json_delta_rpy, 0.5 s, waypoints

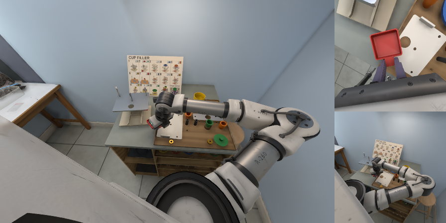R 539 214 899, 11 23 -97, 89 -45 0, 23. Base. Camera 242 33 1399, 61 28 -74, 41 -91 0

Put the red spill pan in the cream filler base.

{"arm": {"position": {"x": -61.3, "y": 83.1, "z": -23.2}, "rotation": {"roll": 0.3, "pitch": 0.1, "yaw": -21.5}, "grip": 0.13}}
